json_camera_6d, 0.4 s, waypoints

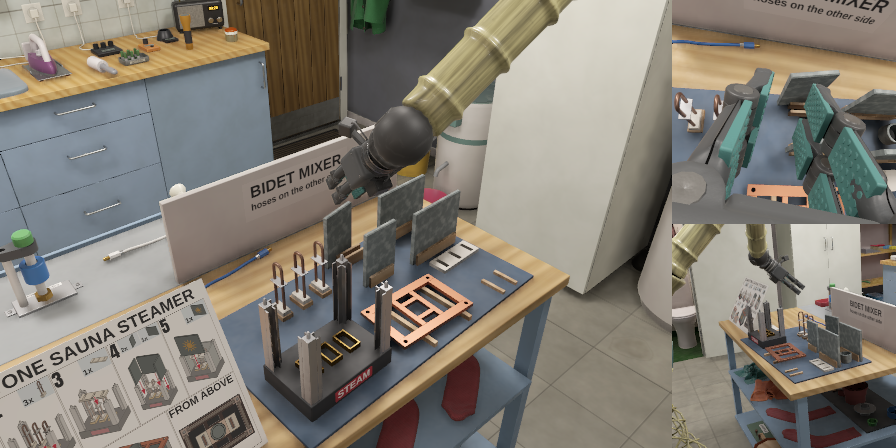R 18 -69 1037, -34 25 90, 87 -28 41, 28. Camera 788, -2 -84 -54
{"arm": {"position": [0.018, -0.069, 1.037], "rotation": [-0.355, -0.927, 0.124, 0.869, -0.279, 0.408], "gripper": 0.028}}

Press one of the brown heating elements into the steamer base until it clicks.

{"arm": {"position": [-0.035, -0.010, 1.120], "rotation": [-0.623, -0.704, 0.340, 0.737, -0.383, 0.557], "gripper": 0.028}}
